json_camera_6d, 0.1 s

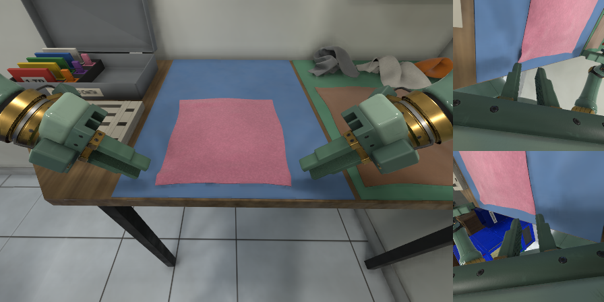R 141 27 307, -70 47 53, 71 47 52, 23. L -145 25 305, 70 47 54, 71 -46 -53, 23. Base. Head 0 49. Camera 295, 0 -66 -75
{"right": {"position": [0.141, 0.027, 0.307], "rotation": [0.008, -0.745, 0.667, 0.711, 0.473, 0.520], "gripper": 0.023}, "left": {"position": [-0.145, 0.025, 0.305], "rotation": [0.002, -0.754, 0.657, 0.714, -0.459, -0.529], "gripper": 0.023}, "base": [0.000, 0.000, 0.000], "head": [0.000, 0.848]}

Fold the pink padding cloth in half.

{"right": {"position": [0.145, 0.021, 0.305], "rotation": [-0.039, -0.761, 0.647, 0.777, 0.384, 0.499], "gripper": 0.026}, "left": {"position": [-0.149, 0.020, 0.302], "rotation": [0.044, -0.766, 0.641, 0.776, -0.378, -0.505], "gripper": 0.026}, "base": [0.000, 0.000, 0.000], "head": [0.000, 0.847]}
